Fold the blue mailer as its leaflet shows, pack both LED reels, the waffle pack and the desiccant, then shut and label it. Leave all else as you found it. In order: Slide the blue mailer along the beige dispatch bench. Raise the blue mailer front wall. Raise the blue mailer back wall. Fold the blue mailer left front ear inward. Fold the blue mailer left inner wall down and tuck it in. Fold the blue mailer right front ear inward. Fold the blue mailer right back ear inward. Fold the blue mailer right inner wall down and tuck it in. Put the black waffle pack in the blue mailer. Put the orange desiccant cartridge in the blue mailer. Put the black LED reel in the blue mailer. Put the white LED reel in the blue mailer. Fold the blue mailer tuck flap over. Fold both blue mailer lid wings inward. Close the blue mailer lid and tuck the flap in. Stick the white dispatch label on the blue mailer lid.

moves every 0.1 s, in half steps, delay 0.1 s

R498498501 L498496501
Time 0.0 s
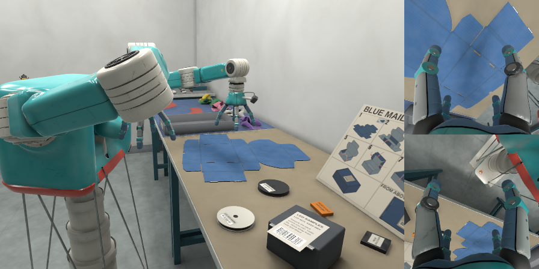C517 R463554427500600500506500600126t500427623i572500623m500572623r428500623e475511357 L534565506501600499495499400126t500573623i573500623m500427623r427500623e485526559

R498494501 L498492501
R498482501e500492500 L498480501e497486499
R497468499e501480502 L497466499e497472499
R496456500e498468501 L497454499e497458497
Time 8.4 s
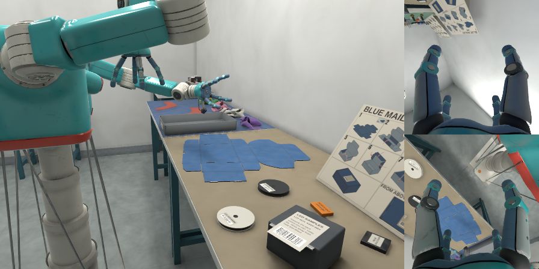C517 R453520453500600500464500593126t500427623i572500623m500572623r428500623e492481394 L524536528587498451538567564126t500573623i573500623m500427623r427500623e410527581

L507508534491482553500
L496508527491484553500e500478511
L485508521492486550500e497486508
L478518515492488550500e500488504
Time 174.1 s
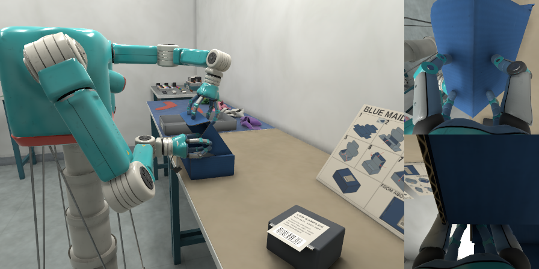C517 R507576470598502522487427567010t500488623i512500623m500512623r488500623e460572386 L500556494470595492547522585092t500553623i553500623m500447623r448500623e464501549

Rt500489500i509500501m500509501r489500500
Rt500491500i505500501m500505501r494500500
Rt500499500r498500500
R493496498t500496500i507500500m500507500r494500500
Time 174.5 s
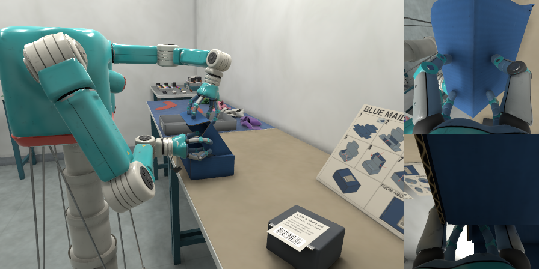C517 R507576470598502522487427567029t500477623i520500623m500520623r479500623e460572386 L500556495470595492547522585092t500553623i553500623m500447623r448500623e464501549

R479496495
R465496492
R453496488 Li501500499
R444496488e478510493
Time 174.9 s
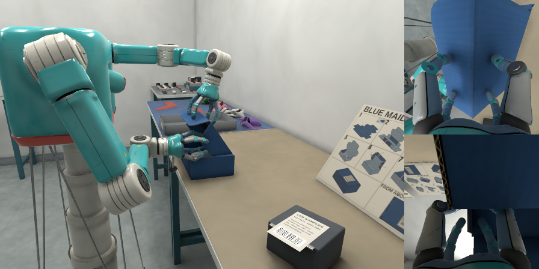C517 R500576468598503522487427567038t500474623i526500623m500526623r474500623e456573385 L500556495470595492547522585092t500553623i553500623m500447623r448500623e464501549

R441494486e476510494
R453496488e479508495
R474498495 Li500500501
hold
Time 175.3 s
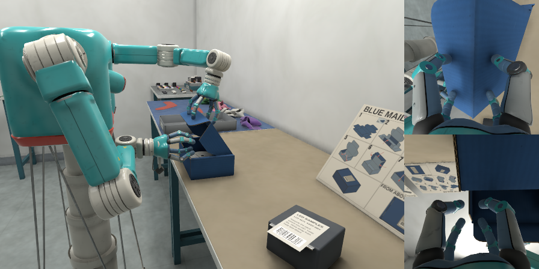C517 R491575466598502522487427567039t500474623i526500623m500526623r473500623e453575384 L500556494470595492547522585092t500553623i553500623m500447623r448500623e464501549

hold
Li499500500
hold
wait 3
R506498476511506511500t500492500i508500500m500508500r492500500 L496502500500500496500
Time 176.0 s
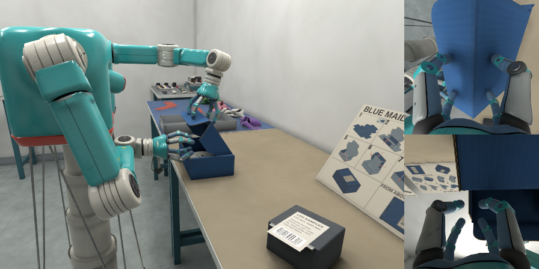C517 R491575466598502522487427567039t500474623i526500623m500526623r473500623e452575384 L500556495470595492547522585092t500553623i553500623m500447623r448500623e464501549

R513496450521512522500t500487500i514500500m500513500r487500500 L493506498503500490500
R518494424532516533500 L489508498504500488500
R521494410539520539500t500493500i508500500m500508500e480488433 L489510498505500485500
R525494411543522543500e483484434 L489512498504500483500
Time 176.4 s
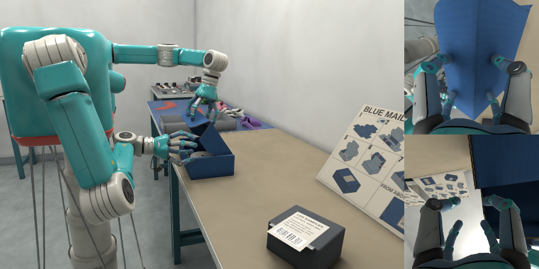C517 R494575454597518515507416553061t500462623i538500623m500537623r463500623e448574373 L499557494477597494548517586093t500553623i553500623m500447623r447500623e463501552

R530494422541522544500e485484444 L489512498504500483500
R532492440541520544500e490488463 L487514499505500485500
R537492462543520543500e501494485 L487514499505498485500
R542492488543522543500e511502513 L489510500504500488500
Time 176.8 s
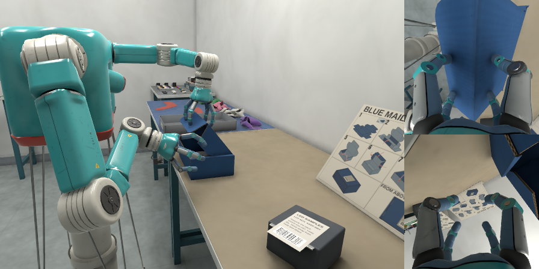C517 R500575439589545510542412522065t500461623i539500623m500539623r461500623e447571365 L497560494489599497549508586093t500553623i553500623m500446623r447500623e462501556

R547492505541522544500e519508538 L494506500503500490500
R549492515540520542500e524512551 L496502500
R549492522541520544500e526510556
R550492523541520544500e528506560 Lm500502500
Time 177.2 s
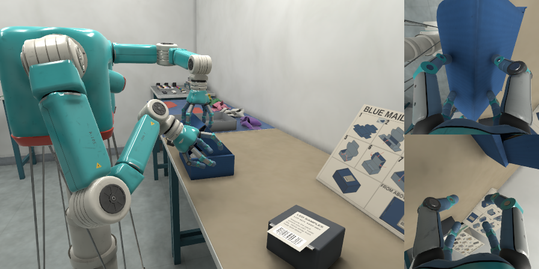C517 R511574440572568515569429488065t500461623i539500623m500539623r460500623e452573375 L496562494495600498550504587093t500553623i553500623m500446623r447500623e462500557

R550492523541520544500e528502560 L498500501
R551492521543520543500e530500559
R551492521543522543500 Lt500499500r501500499
R549494522541522544500
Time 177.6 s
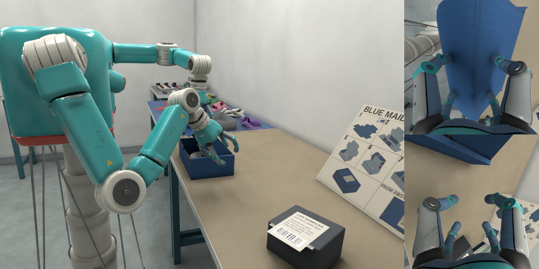C517 R521573445550582529583463458065t500461623i539500623m500539623r460500623e458573388 L496562494495600498550504587093t500553623i553500623m500446623r447500623e462500557

R550492523540520542500
R551494521542520542500 Lr501500500
R551494521543520543500 Lr500500501
R549496526540522542500 Lm500503501
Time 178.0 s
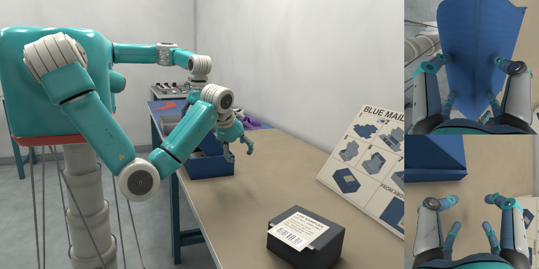C517 R532572451529582549580507441065t500461623i539500623m500539623r460500623e465570399 L496562494495600498550504587093t500553623i553500623m500446623r447500622e462500557

R549498539539520540500
R547508570533518534500
R539516601525514527500
R526524621514508514500 Lm500503500
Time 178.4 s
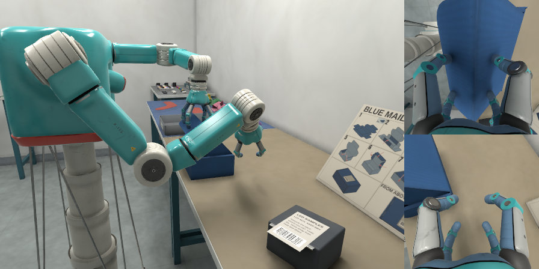C517 R542573463514573567564545438065t500461623i539500623m500539623r460500623e472563411 L496562494495600498550504587093t500553623i553500623m500447624r447500623e462500557

R515528627
R507530628
R501532629 Lr501500500
R488536623499500498500
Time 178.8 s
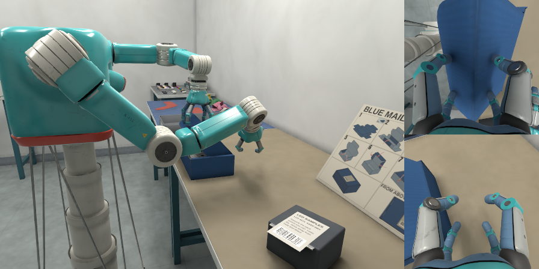C517 R546580490512570570561551439065t500461623i539500623m500539623r460500623e474556426 L496562494495600498550504587092t500553623i553500623m500447623r447500623e462500557

R474540615
R467536590
R471524563e497488520 Lm500503499
R484512530e503494503
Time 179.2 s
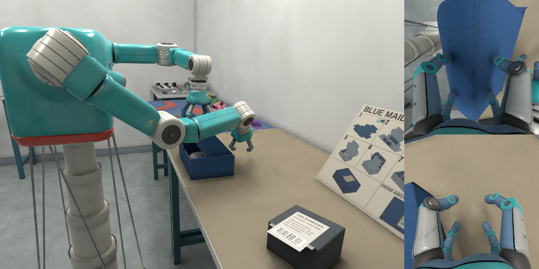C517 R541588513512571570561550439065t500461623i539500623m500539623r460500623e474551435 L496562494495600498550504587092t500553623i553500623m500447623r447500623e462500557

R495502508
hold
Lr501500500
R497498497 Lm500502501
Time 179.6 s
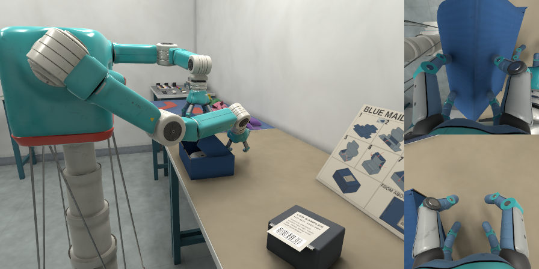C517 R539589515513571570561550438065t500461623i539500623m500539623r460500623e474550435 L496562494495600498550504587091t500553623i553500623m500448622r447500623e462500557

R490498495 L500498500
R481496495e491520488 L501500502501500497500
L498510501503500490500
R495496498500498500500 L496520500505500481500
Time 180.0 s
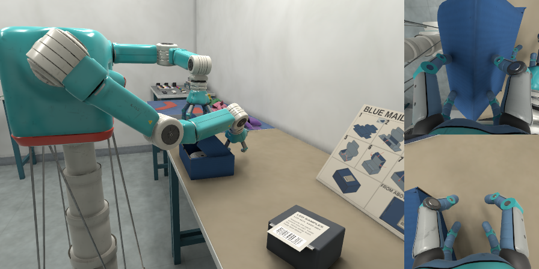C517 R537589515513571570561550438065t500461623i539500623m500539623r460500623e472553433 L496563494498600499550502587091t500553623i553500623m500448623r447500623e461500557

L495526498507500478500t500501500
L495526498507500478500e500498500
R497498499 L497528499504500483500m500502500r499500500
L502526499504500488500
